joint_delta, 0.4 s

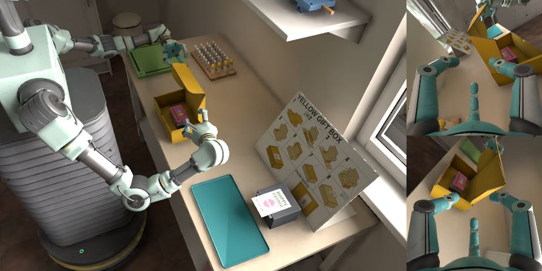R joints 30 29 3 90 136 -118 58, 516 -210 184, 16 92 -36, 97 -8 22, 64, tips 0 -40 147, 35 20 147, -35 20 147. L joints 46 30 -22 54 154 -106 36, 593 185 172, 9 -99 -10, -100 -9 -4, 64, tips 0 40 147, 34 -20 146, -35 -20 146. Torso joints 323. Base. Camera 200 -979 1036, 27 61 -74, 92 -38 2

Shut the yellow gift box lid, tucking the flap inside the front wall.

R634441456150587445409501t500500500i500499500m499500501 L498501500504499502501501t500501500i500500500m500500500 B500500500
